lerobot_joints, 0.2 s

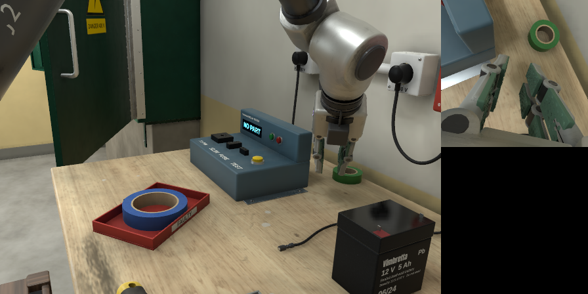R joints -27 33 92 28 28 -46, 884 231 85, 33 42 -85, 78 -63 -1, 27. Camera 390 -306 336, 42 85 -31, 90 -44 1
{"j1.pos": -27.1, "j2.pos": 32.9, "j3.pos": 92.1, "j4.pos": 28.0, "j5.pos": 28.0, "j6.pos": -45.6, "grip.pos": 24}

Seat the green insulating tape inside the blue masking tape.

{"j1.pos": -26.0, "j2.pos": 38.0, "j3.pos": 84.1, "j4.pos": 34.1, "j5.pos": 29.5, "j6.pos": -54.1, "grip.pos": 24}
